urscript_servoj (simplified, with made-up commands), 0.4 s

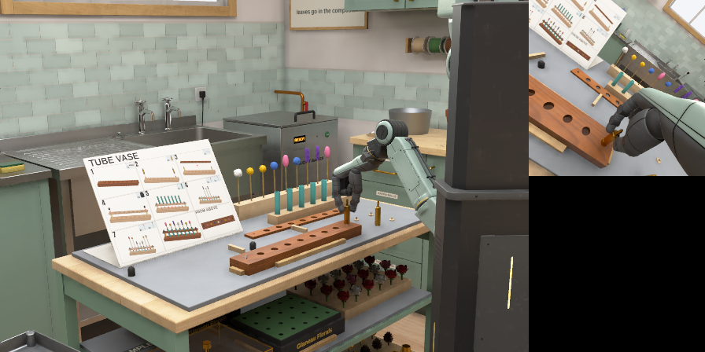R joints -28 -1 136 12 -97 -11, 420 249 96, 0 4 -100, 71 70 3, 0, tips 7 44 148, 34 63 149, 8 54 84, -13 50 75. Torso joints 652. Base. Camera -1382 484 592, 98 0 -22, 0 -100 -1
servoj([-0.4845, -0.0194, 2.3678, 0.2033, -1.6969, -0.1936])
rq_move(255)
set_thumb([0.007, 0.044, 0.148])
set_index([0.034, 0.063, 0.149])
set_middle([0.008, 0.054, 0.084])
set_ring([-0.013, 0.050, 0.075])
set_torso([0.652])
set_base([0.000, 0.000, 0.0000])

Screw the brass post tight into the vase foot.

set_thumb([0.020, 0.052, 0.147])
set_index([0.028, 0.055, 0.147])
set_middle([0.008, 0.054, 0.083])
set_base([0.000, 0.000, 0.0003])
